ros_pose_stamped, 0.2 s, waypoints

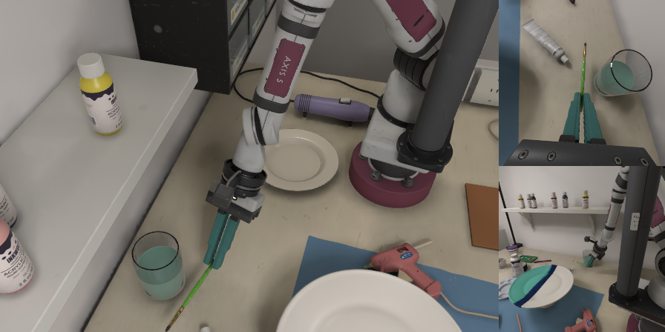R 228 361 58, 13 48 -86, 99 -11 9, 5. Camera -3 730 721, 28 -64 -72, -91 -40 0
pose: {position: {x: 0.2278, y: 0.3611, z: 0.0577}, orientation: {x: -0.710, y: -0.655, z: -0.221, w: 0.137}}
gripper: {position: 0.0054}

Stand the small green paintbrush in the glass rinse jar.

pose: {position: {x: 0.2317, y: 0.3554, z: 0.0969}, orientation: {x: -0.657, y: -0.713, z: -0.239, w: 0.060}}
gripper: {position: 0.0003}
